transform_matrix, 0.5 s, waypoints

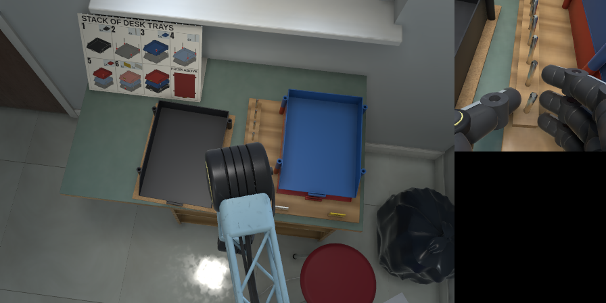R 689 177 87, 78 -1 -63, 8 -99 11, 20, tips 0 -22 175, 30 21 178, 0 21 178, -30 20 178. Camera 283 157 1522, 33 7 -94, 21 -98 0
matrix: 0.625 0.084 0.776 0.689 0.140 -0.990 -0.005 0.177 0.768 0.112 -0.631 0.087; gripper: 0.020; thumb: 0.000 -0.022 0.175; index: 0.030 0.021 0.178; middle: 0.000 0.021 0.178; ring: -0.030 0.020 0.178

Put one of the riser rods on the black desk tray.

matrix: 0.627 0.079 0.775 0.689 0.136 -0.991 -0.009 0.177 0.767 0.111 -0.632 0.087; gripper: 0.009; thumb: 0.000 -0.016 0.176; index: 0.030 0.016 0.178; middle: 0.000 0.016 0.178; ring: -0.030 0.016 0.178
